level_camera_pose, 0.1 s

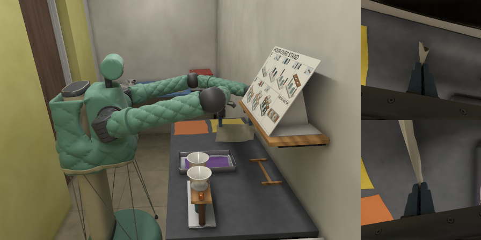R 221 671 1540, 0 100 0, 1 0 -100, 3. L 413 673 1543, 0 100 0, 2 0 -100, 2. Base. Camera 1626, -2 38 93, 100 6 0
R555668635500600500501500400003 L603668636500600500502500400002 B500500500

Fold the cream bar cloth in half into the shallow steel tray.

R551661633500600500501500400006 L599662634500600500502500400000
